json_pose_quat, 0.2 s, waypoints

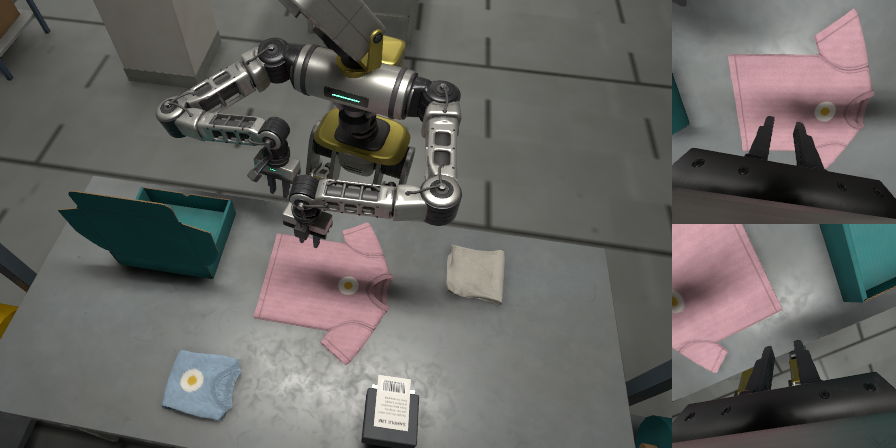R 297 -120 163, 9 0 -100, -2 -100 0, 28. L 411 18 163, 0 0 -100, 2 100 0, 28. Base. Camera 960 306 1207, -50 -20 -84, -37 93 0
{"right": {"position": [0.297, -0.120, 0.163], "rotation": [0.001, 0.999, -0.008, 0.045], "gripper": 0.028}, "left": {"position": [0.411, 0.018, 0.163], "rotation": [0.002, -0.009, -1.000, 0.000], "gripper": 0.028}, "base": [0.000, 0.000, 0.000]}

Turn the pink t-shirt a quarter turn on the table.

{"base": [0.000, 0.000, 0.084]}
